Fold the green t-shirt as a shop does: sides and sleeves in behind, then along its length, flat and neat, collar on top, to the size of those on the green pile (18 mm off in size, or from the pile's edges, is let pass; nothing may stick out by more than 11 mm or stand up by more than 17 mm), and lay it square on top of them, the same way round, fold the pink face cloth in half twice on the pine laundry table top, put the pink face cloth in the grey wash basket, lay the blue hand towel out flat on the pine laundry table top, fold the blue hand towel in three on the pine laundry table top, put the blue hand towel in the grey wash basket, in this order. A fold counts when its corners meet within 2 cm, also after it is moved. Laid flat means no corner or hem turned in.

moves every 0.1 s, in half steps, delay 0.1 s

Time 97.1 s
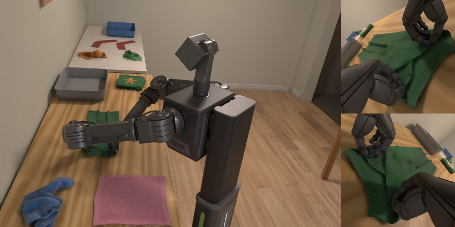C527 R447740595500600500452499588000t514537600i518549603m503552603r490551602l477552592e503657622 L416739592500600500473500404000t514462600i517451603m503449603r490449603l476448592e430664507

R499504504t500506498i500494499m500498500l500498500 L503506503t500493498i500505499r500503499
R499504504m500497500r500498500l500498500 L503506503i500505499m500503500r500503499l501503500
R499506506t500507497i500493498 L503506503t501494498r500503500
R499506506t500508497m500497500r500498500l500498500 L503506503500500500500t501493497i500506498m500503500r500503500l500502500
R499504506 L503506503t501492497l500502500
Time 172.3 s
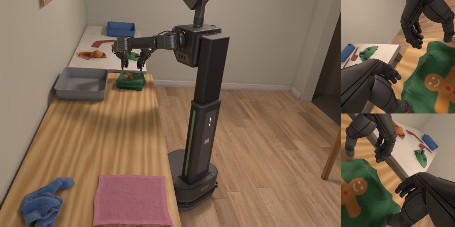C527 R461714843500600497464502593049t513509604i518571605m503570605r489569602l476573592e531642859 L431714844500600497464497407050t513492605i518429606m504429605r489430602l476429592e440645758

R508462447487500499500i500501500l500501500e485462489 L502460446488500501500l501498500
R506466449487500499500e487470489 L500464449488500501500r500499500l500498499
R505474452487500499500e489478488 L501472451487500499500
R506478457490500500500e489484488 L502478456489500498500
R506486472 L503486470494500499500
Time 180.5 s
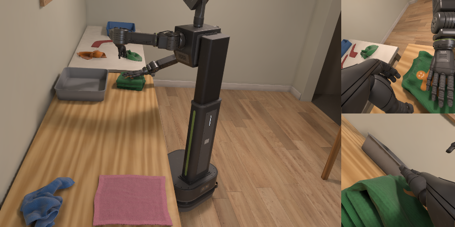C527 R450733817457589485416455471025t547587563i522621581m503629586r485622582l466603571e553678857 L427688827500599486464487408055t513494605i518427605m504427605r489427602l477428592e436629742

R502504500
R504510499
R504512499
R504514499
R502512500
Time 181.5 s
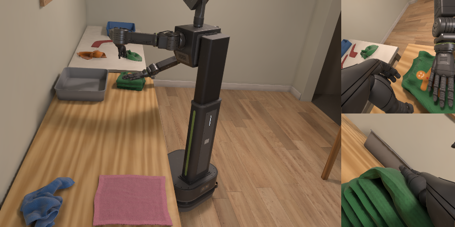C527 R450738817457589485416455471025t547587563i522621581m503629586r485622582l466603571e552680855 L427688827499599486464487408055t513494605i518427605m504427605r489427602l477428592e436629742

R502512500
R504512499
R504512499
R504512499
R504514499
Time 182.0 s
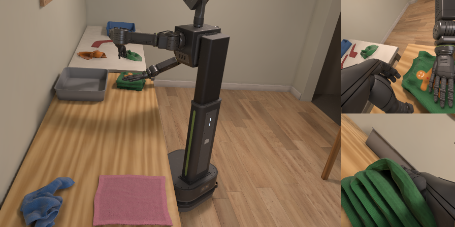C527 R450741817457589485416455471025t547587563i522621581m503629586r485622582l466603571e552681853 L427688827499599486464487408055t513494605i518427605m504427605r489427602l477428592e436629742

R502514501
R502512500
R502512500
R504510499
R504508499
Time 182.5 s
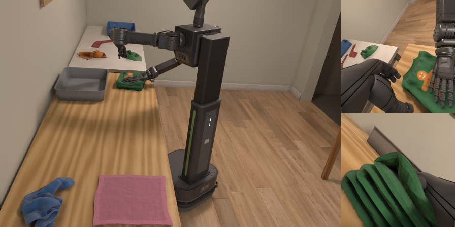C527 R450744817457589485416455471025t547587563i522621581m503629585r485622582l466603571e551682851 L427688827499599486464487408055t513494605i518427605m504427605r489427602l477428592e436629742

hold
R502506500
R502506500i500499500
Rt501500500m501500501r500499501
Rl501500501
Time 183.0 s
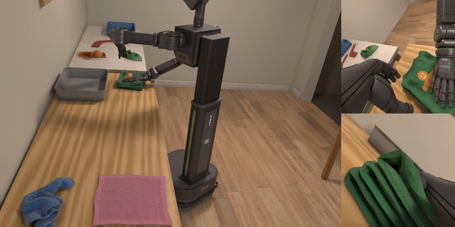C527 R450745817457589485416455471025t547587562i522621581m503629585r485622581l466603571e551683850 L427688827499599486464487408055t513494605i518427605m504427605r489427602l477428592e436629742

Ri500499501r499499501
Rt501499500m501500500
Rt500499500m500501499
Rl499500500
hold
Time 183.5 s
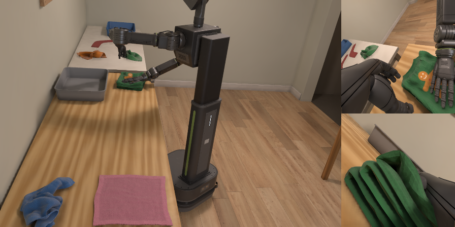C527 R450745817457589485416455471026t547587562i522620581m504630585r485622582l467603572e551683850 L427688827499599486464487408055t513494605i518427605m504427605r489427602l477428592e436629742

Rt499500500l499500499
Rt500501500
Rl500501499
Rt500501500l500501499
Rl500501498
Rt500499501i500500501l500501498
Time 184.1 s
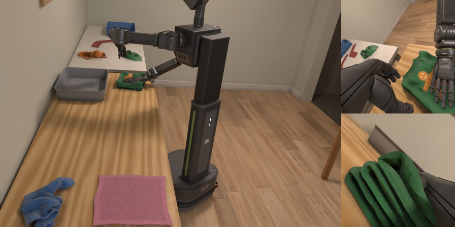C527 R450745817457589485416455471025t547588562i522620581m504630584r485622582l466604571e551683850 L427688827499599486464487408055t513494605i518427605m504427605r489427602l477428592e436629742

R504488501t499500501l500501498
R504466501t500499501l500501498
R504446501
R502436500t501500500r501500500l500501499
R503440512498502500500i500500499
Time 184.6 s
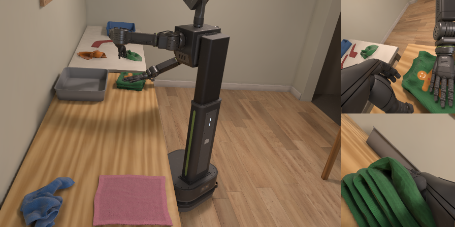C527 R450741817457589485416455471026t546587563i522620582m504630584r485621582l467603573e552681853 L427689827500599486464487408055t513494605i518427605m504427605r489427602l477428592e436629742

R502450534499506502500
R503464563499510502500l499501498
R504478585499514504500
R503490592499516504500
R504500585499518502500l500501499
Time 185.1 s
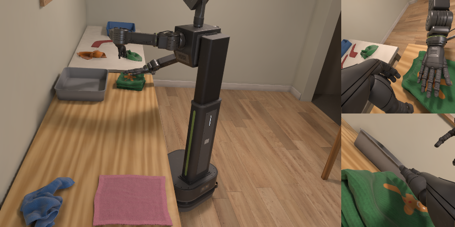C527 R450731827455589487415454476026t547587563i522620581m504630584r486621582l466603572e556677861 L427688827500599486464487408055t513494605i518427605m504427605r489427602l477428592e436629742

R503506573499516502500
R504510561500514502500l500501499
R502510545500510502500l500501498
R504506526
hold
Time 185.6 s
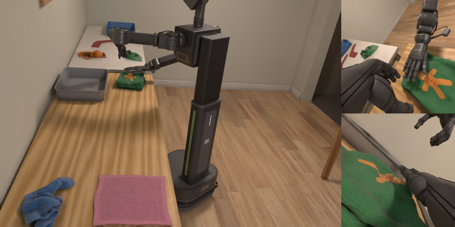C527 R450732843453588492413452486026t547587563i522620581m504630584r486621582l466604571e559677863 L427688827499599486464487408055t513494605i518427605m504427605r489427602l477428592e436629742

Rl500501499
Rl500501499
hold
R501502498500502502500l500501498
R501506498
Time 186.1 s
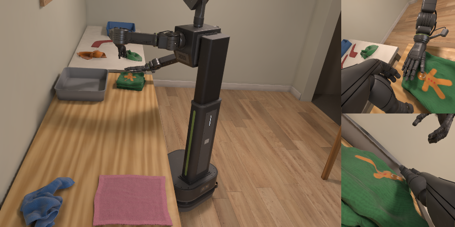C527 R450732844453588492413452487026t547587563i522620581m504630584r486621582l467604571e559677863 L427688827500599486464487408055t513494605i518427605m504427605r489427602l477428592e436629742

R501510498501500504500
R500512498501500504500l500501499
R500512498501500504500l499501499
R501512498499500504500
R501512498l499501498
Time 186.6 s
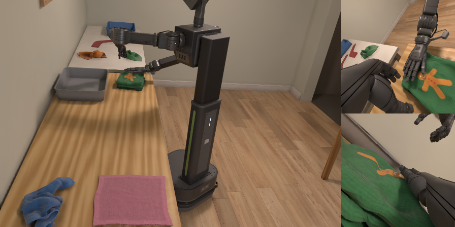C527 R450735844451587493414450487026t547587563i522620581m504630584r486621582l467603572e559680860 L427688827499599486464487408055t513494605i518427605m504427605r489427602l477428592e436629742

R502512500
R502512500500500502500l500501499
R502512500l500501499
R502512500
R502512500l500501499
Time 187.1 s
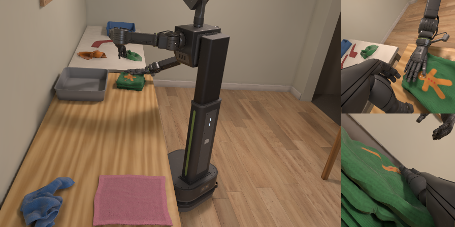C527 R449738844449586492415449487026t547587563i522620581m504630584r486621582l466604571e559681858 L427688827499599486464487408055t513494605i518427605m504427605r489427602l477428592e436629742

R502512501
R503512503
R503512503
R505512503
R503512503
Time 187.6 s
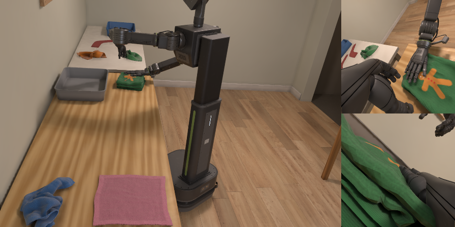C527 R449741845449586492415448487026t547587563i522620581m504630584r486621582l466605570e557682856 L427688827499599486464487408055t513494605i518427605m504427605r489427602l477428592e436629742

R503512503
R503510503
R503512503
R503512503
R503514503
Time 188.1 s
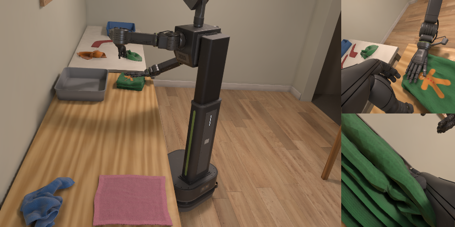C527 R449744845449586492415448487026t547587563i522620581m504631584r486621582l466605570e556682855 L427688827499599486464487408055t513494605i518427605m504427605r489427602l477428592e436629742

R503514503m499499500e486496493
R503514503t499500500i500500501e486496493
R502510501m499498501e488496495
R502508501m500498502e492498494
Rm500497502e495500495
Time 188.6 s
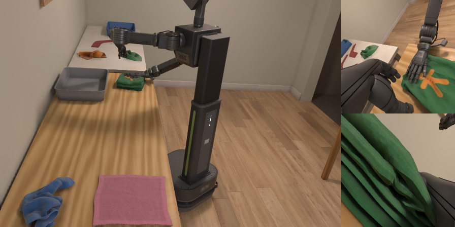C527 R449746846449586492415448487025t546588562i522621581m504630584r486622582l466605570e554682854 L428688827499599486464487408055t513494605i518427605m504427605r489427602l477428592e436629742

Rt501500500m500498502r499500500
Rm500498503
Rm500497504
Ri500499502m500498503
Rt500499501m500499501
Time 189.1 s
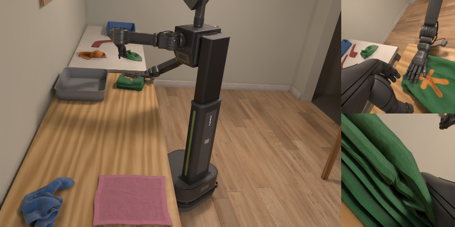C527 R449746846449586492415448487024t547588562i523621581m504628586r485622582l466605570e554682854 L428688827499599486464487408055t513494605i518427605m504427605r489427602l477428592e436629742

hold
Ri500500499
Rt500499501m499500501
hold
hold
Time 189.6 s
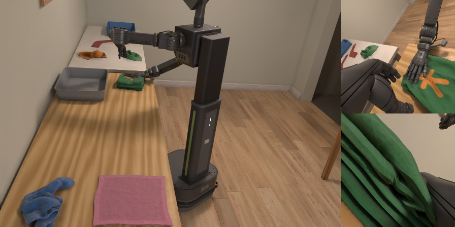C527 R449746846449586492415448487024t546587562i523620582m504628586r485622582l466605570e554682854 L428688827499599486464487408055t513494605i518427605m504427605r489427602l477428592e436629742

R504494501i500500498m500499501
R504482499i500501498
R504470499i500501497
R502462500i500502496m500500499r501500500
R498458500i500503494
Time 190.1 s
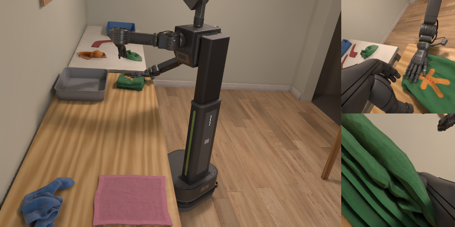C527 R449744846449586492415449487024t546587563i522619583m503628587r485622582l466605570e556682855 L427689827500599486464487408055t513494605i518427605m504427605r489427602l477428592e436629742

R492458500i500502497m500501499
R477464499t500501500
R463472501i500501499
R457486502i500502498
R459498501
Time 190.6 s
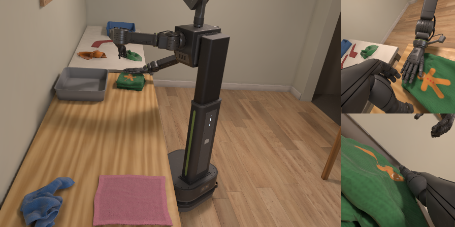C527 R445736846449586492415448487025t547587563i522619583m503629586r486622582l466605570e554678858 L428688827499599486464487408055t513494605i518427605m504427605r489427602l477428592e436629742

R467510502i500502498
R474514502
R484512500
hold
hold
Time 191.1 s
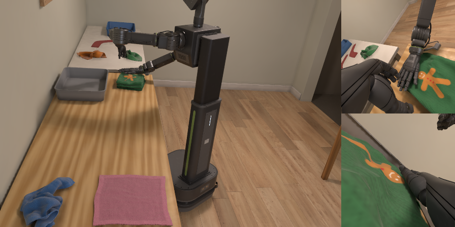C527 R437738847449586492415448487025t546587563i522621581m503629586r486622582l466605570e543674852 L427688827499599486464487408055t513494605i518427605m504427605r489427602l477428592e436629742

hold
hold
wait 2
R506496501
hold
hold
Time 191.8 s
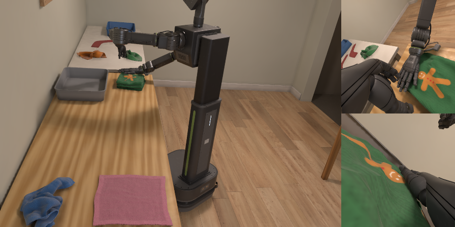C527 R437738847449586492415448487025t546587563i522621581m503629586r486622582l466605570e542674851 L427688827500599486464487408055t513494605i518427605m504427605r489427602l477428592e436629742

hold
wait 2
R508506500
R512516499
R512528499
R512534499e478502468
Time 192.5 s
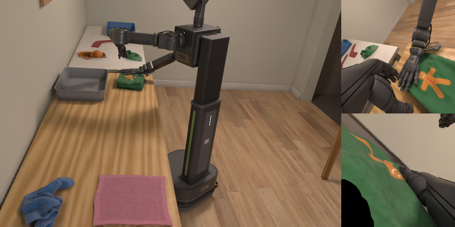C527 R438740847449586492415448487025t546587563i522621581m503629586r486622582l466605570e543675851 L427688827500599486464487408055t513494605i518427605m504427605r489427602l477428592e436629742

R508534500
R506526501
R504514499
hold
R506502499
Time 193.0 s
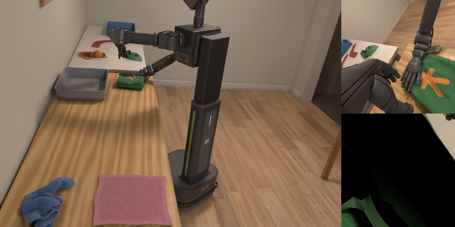C527 R439746847449586492415448487025t546588562i522621581m504629586r486622582l466605570e538676844 L427688826499599486464487408055t513494605i518427605m504427605r489427602l477428592e436629742

Ri501500499
Ri501500498
hold
R506498499t501499500i501501497
R506486499i500501497
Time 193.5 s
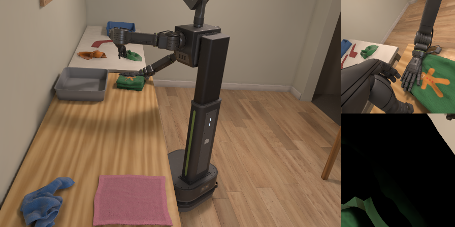C527 R439746847449586492415449487025t546588562i523621582m504629586r486622582l466605570e538675844 L427688827499599486464487408055t513494605i518427605m504427605r489427602l477428592e436629742

R506474499500500500500i500501497
R506464499i500502496
R504460499i501502494
R505462495i500502497
R502464483500498502500i500500499
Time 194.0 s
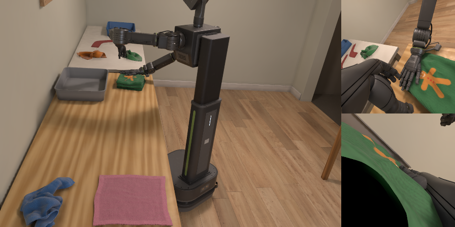C527 R439740847450586492415449487026t547587562i523622579m504629586r486622582l466605570e542674851 L427689827500599486464487408055t513494605i518427605m504427605r489427602l477428592e436629742

R502470465500494500500t499501500i499499503
R500474449500492500500
R500484438500490500500
R500494432500490502500i500499501
R501506434500490502500i500500499
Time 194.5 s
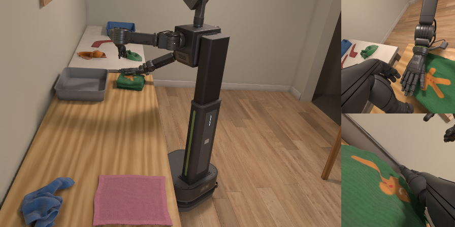C527 R438735838450586490416449483025t547587562i522621581m504629586r486622582l466605570e545675854 L427688827500599486464487408055t513494605i518427605m504427605r489427602l477428592e436629742

R502516440500490500500i500500499
R501524463i501500500
R501528479500496500500
R503534493i500500501
R503536497
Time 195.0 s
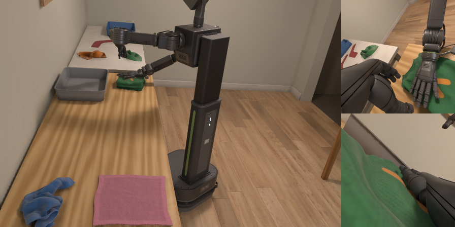C527 R438740828450586488417449478025t546588562i523621581m504629586r486622582l466605570e543677848 L427688827500599486464487408055t513494605i518427605m504427605r489427602l477428592e436629742

R506536499
R504528501
R504518501
hold
hold
